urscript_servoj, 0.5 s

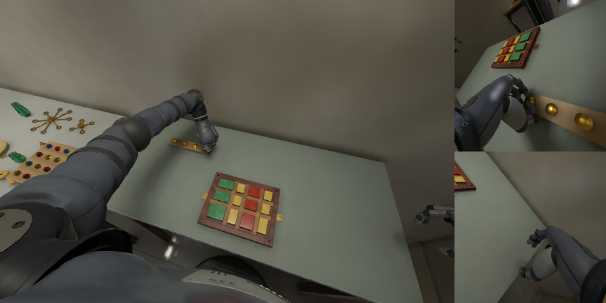R joints 74 111 -93 123 -88 35 168, 358 -443 164, 0 0 -100, 94 35 0, 54, tips 15 12 124, 24 81 126, 6 81 126, -10 40 66, -21 39 59. L joints 63 25 -71 37 100 -97 -127, 558 247 15, 0 0 -100, 72 70 0, 8, tips 18 -30 106, 18 -62 108, 6 -44 66, -10 -40 58, -21 -40 53. Torso joints 781. Base. Camera 121 21 634, 58 17 -80, 28 -96 0
servoj([1.2929, 1.9363, -1.6245, 2.1512, -1.5298, 0.6150, 2.9334]) # right
rq_move(112) # right
set_thumb([0.015, 0.012, 0.124]) # right
set_index([0.024, 0.081, 0.126]) # right
set_middle([0.006, 0.081, 0.126]) # right
set_ring([-0.010, 0.040, 0.066]) # right
set_little([-0.021, 0.039, 0.059]) # right
servoj([1.1045, 0.4303, -1.2460, 0.6390, 1.7384, -1.6930, -2.2202]) # left
rq_move(235) # left
set_thumb([0.018, -0.030, 0.106]) # left
set_index([0.018, -0.062, 0.108]) # left
set_middle([0.006, -0.044, 0.066]) # left
set_ring([-0.010, -0.040, 0.058]) # left
set_little([-0.021, -0.040, 0.053]) # left
set_torso([0.781])
set_base([0.000, 0.000, 0.0000])

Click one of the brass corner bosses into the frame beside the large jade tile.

servoj([1.2932, 1.9369, -1.6240, 2.1514, -1.5287, 0.6157, 2.9325]) # right
set_middle([0.006, 0.082, 0.126]) # right
set_little([-0.022, 0.039, 0.059]) # right
servoj([1.1304, 0.4609, -1.2924, 0.6928, 1.7899, -1.6901, -2.1885]) # left
rq_move(255) # left
set_thumb([0.017, -0.035, 0.104]) # left
set_index([0.019, -0.055, 0.105]) # left
set_middle([0.006, -0.045, 0.063]) # left
set_ring([-0.011, -0.042, 0.056]) # left
set_little([-0.021, -0.040, 0.052]) # left
set_base([0.000, 0.000, -0.0005])
